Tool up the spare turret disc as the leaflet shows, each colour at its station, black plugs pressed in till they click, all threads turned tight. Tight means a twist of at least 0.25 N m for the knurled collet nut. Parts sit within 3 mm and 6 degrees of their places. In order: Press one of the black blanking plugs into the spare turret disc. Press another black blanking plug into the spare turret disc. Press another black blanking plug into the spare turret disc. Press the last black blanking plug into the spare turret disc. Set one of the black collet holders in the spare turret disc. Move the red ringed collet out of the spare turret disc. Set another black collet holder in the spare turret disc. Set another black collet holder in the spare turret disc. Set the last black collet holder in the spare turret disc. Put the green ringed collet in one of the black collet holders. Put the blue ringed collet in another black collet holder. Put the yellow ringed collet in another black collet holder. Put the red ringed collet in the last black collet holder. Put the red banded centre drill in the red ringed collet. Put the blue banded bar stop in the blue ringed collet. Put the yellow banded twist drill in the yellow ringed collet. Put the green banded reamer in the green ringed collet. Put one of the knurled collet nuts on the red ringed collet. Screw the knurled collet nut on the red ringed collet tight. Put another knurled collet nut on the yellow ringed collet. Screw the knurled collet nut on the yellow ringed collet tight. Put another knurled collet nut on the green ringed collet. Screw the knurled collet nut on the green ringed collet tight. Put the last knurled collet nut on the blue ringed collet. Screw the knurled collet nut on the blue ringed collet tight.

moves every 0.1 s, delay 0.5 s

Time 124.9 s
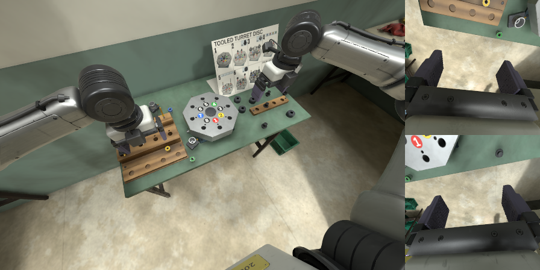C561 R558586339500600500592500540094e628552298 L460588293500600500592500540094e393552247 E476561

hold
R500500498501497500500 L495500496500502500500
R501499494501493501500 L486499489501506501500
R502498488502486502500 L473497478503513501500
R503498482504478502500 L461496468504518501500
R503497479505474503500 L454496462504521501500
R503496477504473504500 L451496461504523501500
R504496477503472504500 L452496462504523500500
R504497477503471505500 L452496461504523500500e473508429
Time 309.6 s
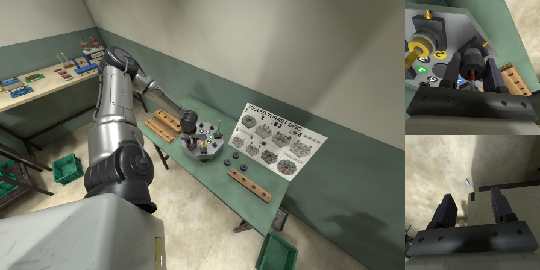C552 R565598140500600500579500439061e517571077 L485663361500600500400500503044e428558367 E575552

L500500500500447500500e495505499
L500500500500445500500
L500500500500445500500
L500500501500445500500
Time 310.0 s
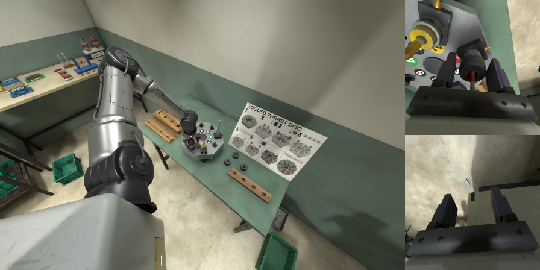C552 R565598140500600500579500439061e517571077 L485663361500600500408500462053e428559367 E575552

L500500501500445500500
L500500500500445500500
L500500500500445500500
L500500500500445500500
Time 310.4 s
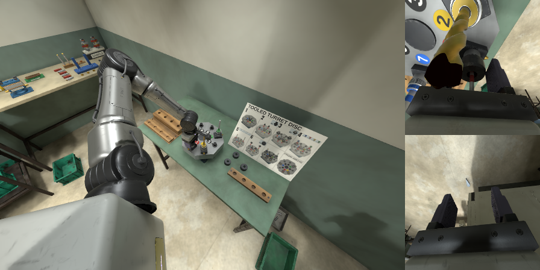C551 R564597142500600500580500439061e516570078 L483662362500600500465500407053e425559368 E575552

L500500500500444500500
L500500500500445500500
L499500500500445500500
L499500500500445500500e496504499
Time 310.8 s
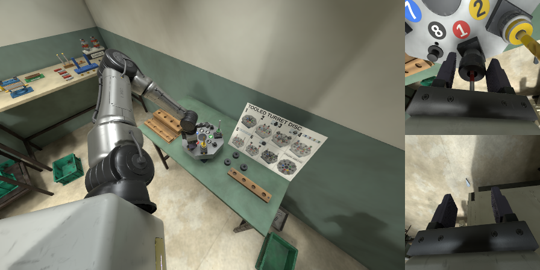C551 R564597142500600500580500439061e516570078 L483662363500600500545500411053e424559368 E575552

L500500500500445500500
L500500500500448500500
L500500500500452500500
L500500500500461500500
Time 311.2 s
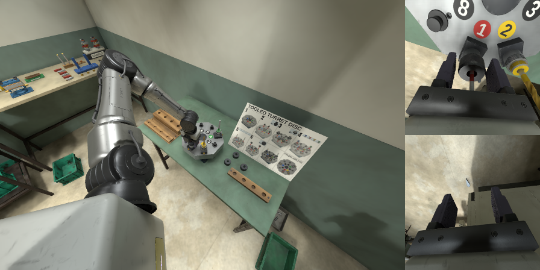C551 R564597142500600500580500439061e516570078 L483662363500600500596500473053e424560368 E575552

L500500500500472500460
L500500500500483500460
L500500500500493500460
L500500500500506500500
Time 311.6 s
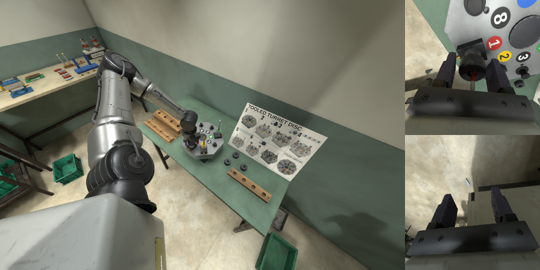C551 R564597142500600500580500439061e516570079 L483662363500600500587500549053e423561368 E575552

L500500500500517500460
L500500500500529500460
L500500500500538500490
L500500500500547500490
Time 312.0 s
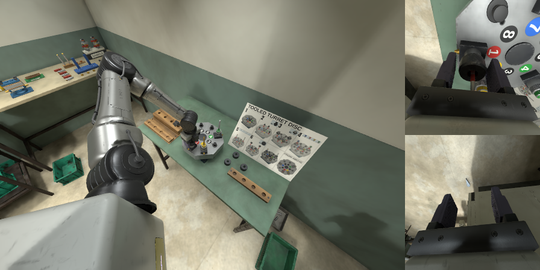C551 R564597142500600500580500439061e516570078 L483662363500600500570500571051e423561368 E575552

L500500500500553500490e499500500
L500500500500555500500
L501500500500555500500
L501500500500555500500
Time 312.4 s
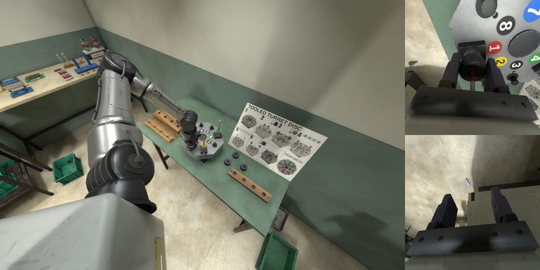C551 R564597142500600500580500439061e516570078 L483662363500600500592500538041e423561368 E575552

L501500500500556500500
L501500500500556500500
L501500500500555500500
L501500500500555500500e500501500
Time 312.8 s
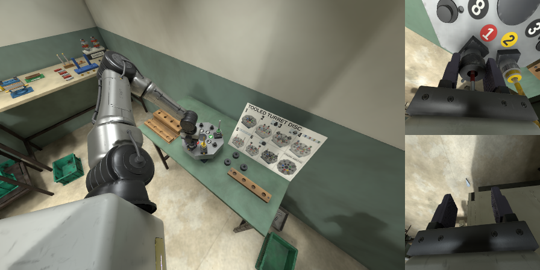C552 R565598140500600500579500439061e517571077 L485664361500600500591500459041e426561367 E575552

L501500499500556500500
L501500499500556500500
L501500499500555500500
L501500499500555500500
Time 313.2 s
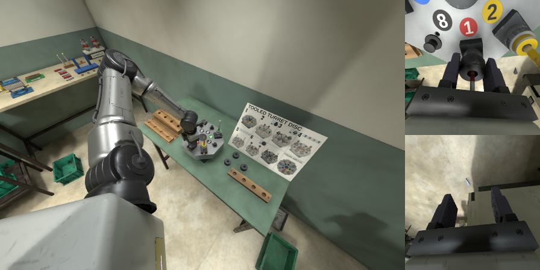C552 R565598140500600500579500439061e517571077 L485664361500600500532500405041e427560367 E575552

L500500499500555500500
L500500499499554500500
L500500499500551500500
L500500499500540500500e499501500
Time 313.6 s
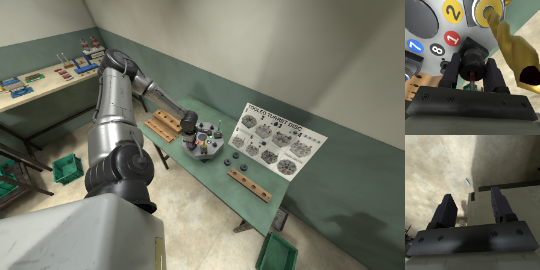C552 R565598140500600500579500439061e517571077 L485664361500600500451500413041e427560367 E575552

L500500499500529500512
L500500499500518500500
L500500499500509500500
hold
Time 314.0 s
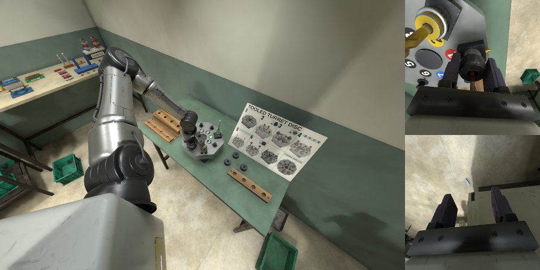C552 R565598140500600500579500439061e517571077 L485664361500600500403500474041e428559367 E575552

hold
hold
hold
hold
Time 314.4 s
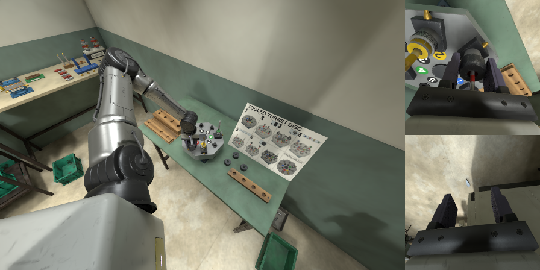C552 R565598140500600500579500439061e517571077 L485664361500600500400500505047e428559367 E575552

L500500500500491500500
L500500500500480500500
L500500500500469500500
L501500500500460500500
L501500500500452500500
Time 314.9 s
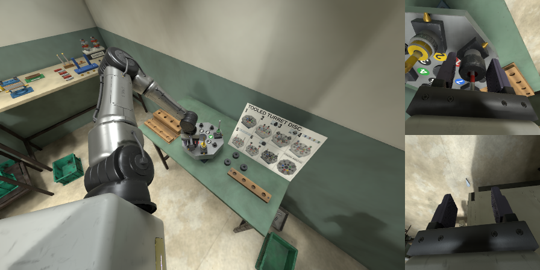C552 R565598140500600500579500439061e517571077 L485664361500600500400500505053e428559367 E575552

L500500500500447500500
L500500500500445500500
L500500500500445500500
L500500501500444500500
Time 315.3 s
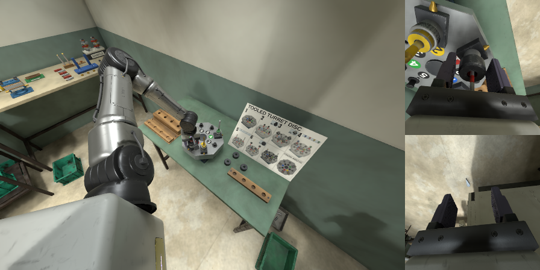C552 R565598140500600500579500439061e517571077 L485664361500600500405500470053e428559367 E575552

L500500501500444500500e495505499
L500500500500445500500
L500500500500445500500
L500500500500445500500
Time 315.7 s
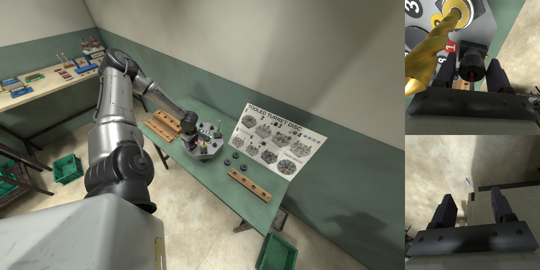C552 R565598140500600500579500439061e517571077 L485664361500600500454500411053e428560367 E575552

L500500500500445499500
L500500500500445499500
L499500500500445500500
L499500500500445500500
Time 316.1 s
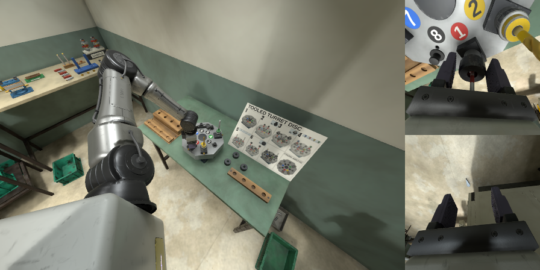C552 R565598140500600500579500439061e517571077 L485664361500600500535500406053e426561367 E575552

L500500500500445500500
L500500500500447500500
L500500500500452500500
L500500500500462500500e495504499
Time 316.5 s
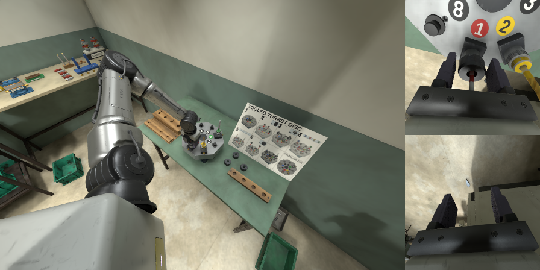C552 R565598140500600500579500439061e517571077 L485664361500600500593500463053e426561367 E575552

L500500500500472500460
L500500500500483500460
L500500500500493500460
L500500500500506500500
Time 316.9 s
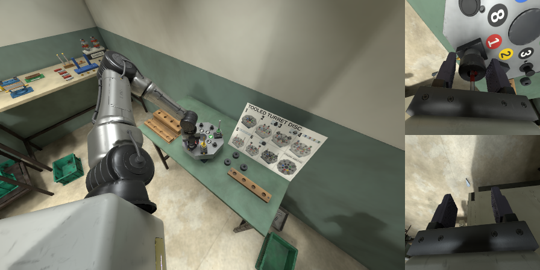C552 R565598140500600500579500439061e517571077 L485664361500600500591500541053e425562367 E575552

L500500500500517500460
L500500500500529500460
L500500500500538500500
L500500500500546500500
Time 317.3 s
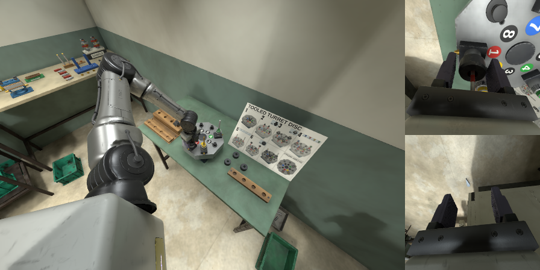C551 R564597142500600500580500439061e516570078 L483662363500600500570500571052e422562368 E575552

L500500500500553500500
L500500500500555500500
L501500500500555500500
L501500500500555500500
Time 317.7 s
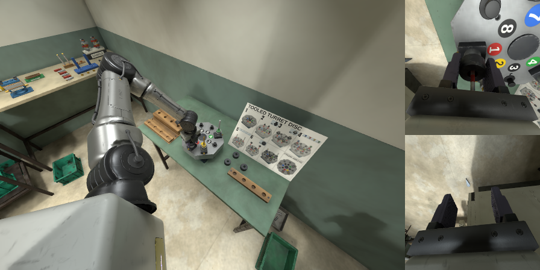C551 R564597142500600500580500439061e516570078 L483662363500600500589500546040e423561368 E575552

L501500500500556500500
L501500500500556500500e499502500
L501500500500555500500
L501500499500555500500
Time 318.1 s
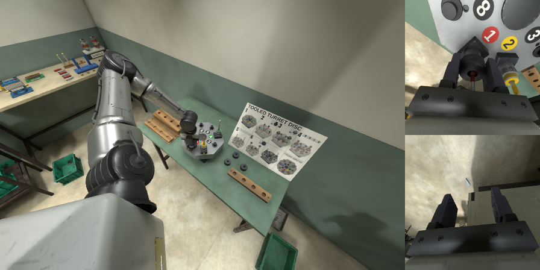C551 R564597142500600500580500439061e516570078 L483663363500600500595500470040e424560368 E575552

L501500499500555500500
L501500499500556500500
L501500499500556500500
L501500499500555500500
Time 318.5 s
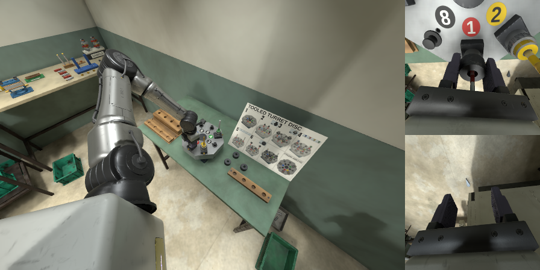C551 R564597142500600500580500439061e516570078 L483663363500600500541500409040e424560368 E575552

L501500499500555500500
L500500499500554500500
L500500499500550500500
L500500499500540500500e500500500
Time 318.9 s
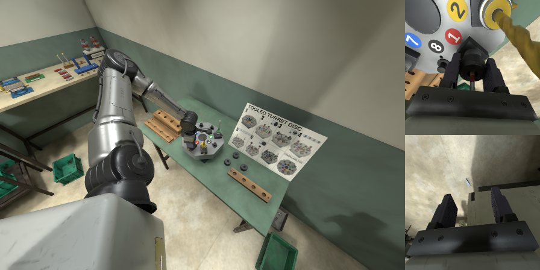C552 R565598140500600500579500439061e517571077 L485664361500600500460500408040e427560367 E575552

L500500499500529500513
L500500499500518500500
hold
L500500499500494500500
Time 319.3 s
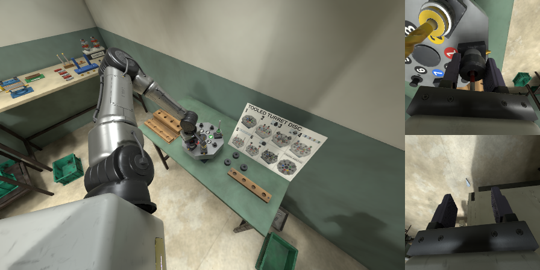C552 R565598140500600500579500439061e517571077 L485664361500600500406500466040e429559367 E575552

L500500500500482500500
L500500500500469500500
L500500500500459500500
L500500500500452500500
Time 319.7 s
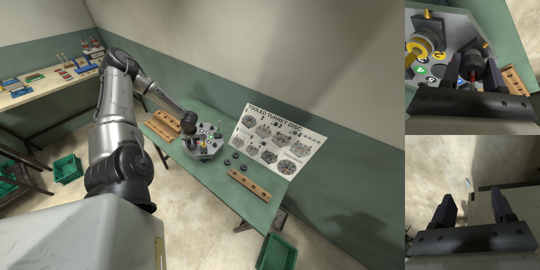C552 R565598140500600500579500439061e517571077 L485664361500600500400500503049e428559367 E575552

L500500500500447500500
L501500501500445500500e495505499
L501500501500445500500
L500500500500445500500
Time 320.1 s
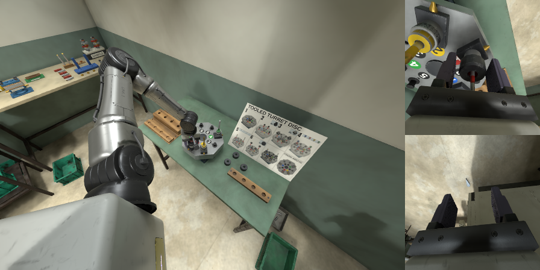C552 R565598140500600500579500439061e517571077 L485664361500600500405500469053e428559367 E575552

L499500500500445500500
L500500500500445500500
L500500500500445500500
L500500500500445500500
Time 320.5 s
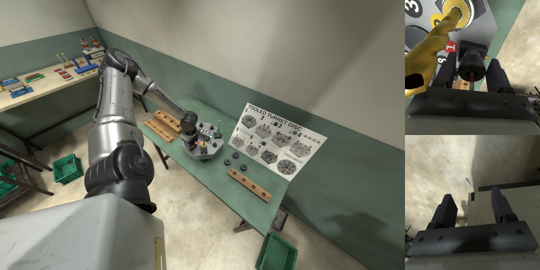C552 R565598140500600500579500439061e517572077 L485664361500600500455500411053e427561367 E575552

L500500501500445500500
L500500501500444500500
L500500500500445500500
L499500500500445500500
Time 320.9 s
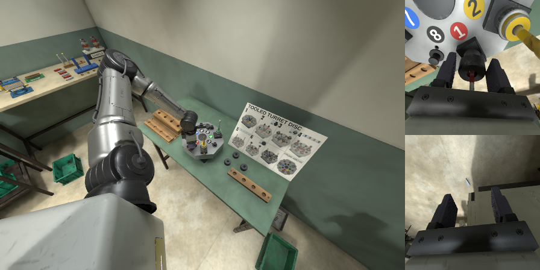C551 R564596142500600500580500439061e516570079 L483662363500600500535500406053e424560368 E575552

L499500500500445500500e495504499
L500500500500447500500
L501500499500452499500
L500500500500461500500
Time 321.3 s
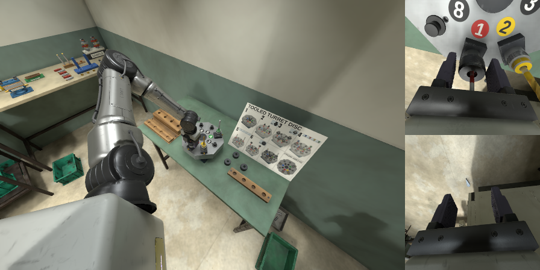C551 R564596142500600500580500439061e516570079 L483662363500600500593500463053e424560368 E575552

L499500500500472500460
L500500500500483500460
L500500500500492500460
hold
